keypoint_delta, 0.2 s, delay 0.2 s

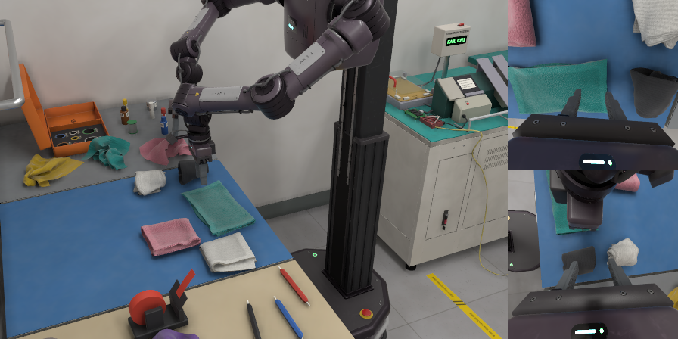R -226 820 1612, -8 91 -41, -88 -26 -40, 57. L -168 896 1497, 1 100 -7, -32 7 95, 45. Base. Camera 1744, 0 50 86, 100 1 0

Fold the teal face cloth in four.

R500500500 L488541523503503486516495492 B500500500
